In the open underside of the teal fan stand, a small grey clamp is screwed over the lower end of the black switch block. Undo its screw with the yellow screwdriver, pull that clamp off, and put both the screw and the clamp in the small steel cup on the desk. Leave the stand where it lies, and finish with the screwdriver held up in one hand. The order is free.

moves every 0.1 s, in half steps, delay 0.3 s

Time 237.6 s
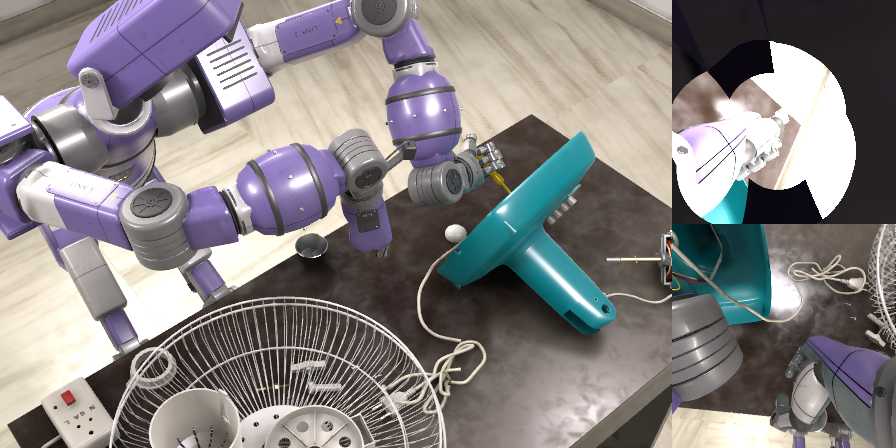C547 R508764494492569572521571433016t517525606i517568607m506544574r490540566e435719452 L571762539585500552527415455000t554400578i523454556m505456552r487458547e516698552

L487522501462476537500
L487522500461476536500
L486524498461478536500e502530539
L485522496461478536500
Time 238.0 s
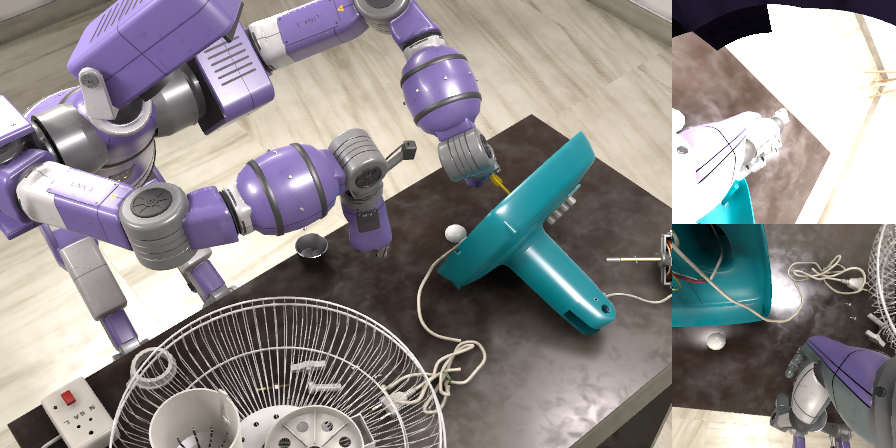C547 R508764494492569572521571433016t517525606i517568607m506544574r490540566e435719452 L568769540570538561556418487000t554400578i523454556m505456552r487458547e517702561

L482520495460478538500
L481518491460478536500
L481518491461478536500
L482514489460478536500
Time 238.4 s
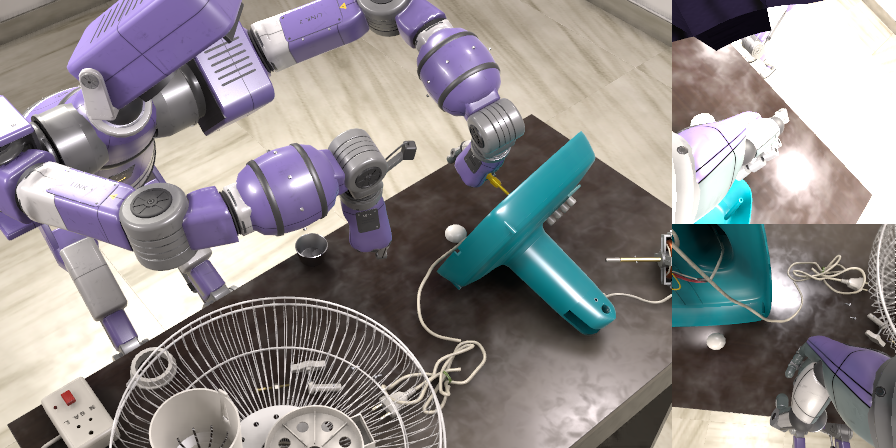C547 R508764494492569572521571433016t517525606i517568607m506544574r490540566e435719452 L564774540549567556573434515000t554400578i523454556m505456552r488458547e517708568

L481512487460478536500
L480510485459476535500
L481508482459476535500
L480502481461478536500
